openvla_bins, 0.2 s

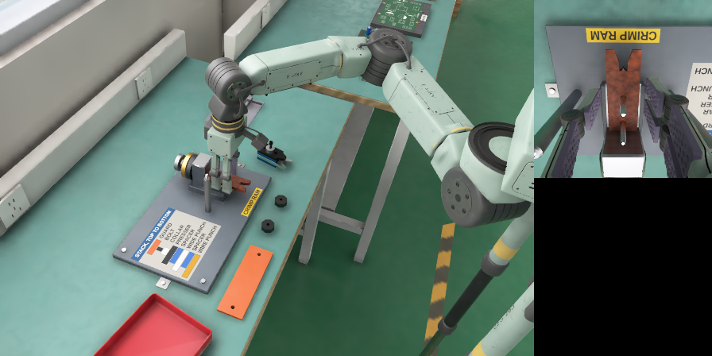R -88 -6 1032, -7 70 71, -37 64 -67, 48. Base. Camera 806, 6 -70 -71

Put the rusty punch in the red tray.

128 128 128 128 128 128 58 128 128 128
